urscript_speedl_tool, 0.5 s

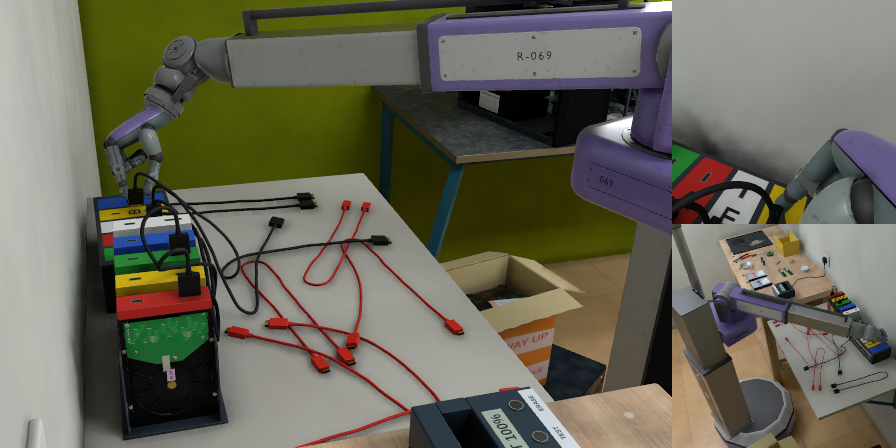R -310 485 1135, 15 89 -44, -95 0 -32, 2, tips 15 32 122, 15 65 123, 7 33 70, -8 29 63, -17 31 56. Base. Camera 604, 1 43 90, 100 -2 0

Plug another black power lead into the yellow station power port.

speedl(in_tool([0.003, -0.039, -0.003, 0.03, 0.13, -0.06]), a=5)
rq_move(255)
set_thumb([0.000, 0.000, 0.000])
set_index([0.000, 0.000, 0.000])
set_middle([0.000, 0.000, 0.000])
set_ring([0.000, 0.000, 0.000])
set_little([0.000, 0.000, 0.000])
set_base([0.000, 0.000, 0.000])
